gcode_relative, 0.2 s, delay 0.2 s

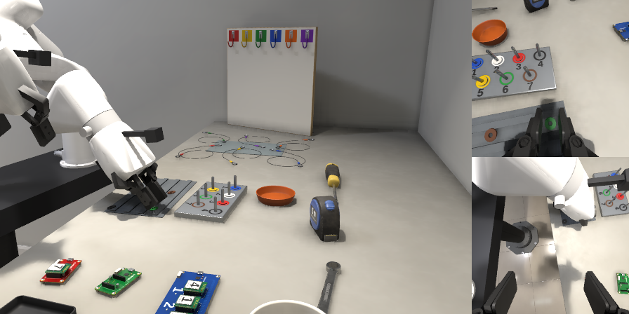R 452 -190 188, -6 43 -90, 100 1 -6, 89. L 570 -17 37, 63 2 -77, -1 -100 -3, 23. Camera 1025 -657 336, -38 88 -28, 92 39 0

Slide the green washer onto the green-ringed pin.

T2 G91 G1 X0.8 Y-0.9 Z-0.8
